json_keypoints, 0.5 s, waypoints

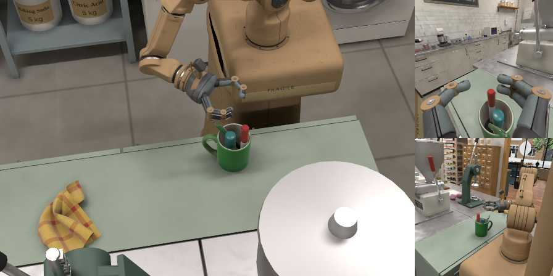R 334 -125 192, 65 76 -8, 76 -65 -5, 39, tips 0 -27 109, 10 26 109, -10 26 109. Camera 1200 -328 1295, -58 9 -81, 16 99 -1
{"arm": {"points": [255.7, -215.9, 201.0, 311.4, -105.9, 193.0, 355.7, -144.1, 190.3], "thumb": [0.0, -27.3, 109.0], "index": [9.7, 25.8, 108.9], "middle": [-9.7, 25.7, 109.4]}}

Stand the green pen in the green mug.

{"arm": {"points": [223.3, -253.3, 234.1, 278.1, -142.6, 227.1, 323.9, -181.9, 224.3], "thumb": [0.0, -27.8, 107.9], "index": [9.7, 27.2, 108.8], "middle": [-9.7, 26.7, 109.3]}}
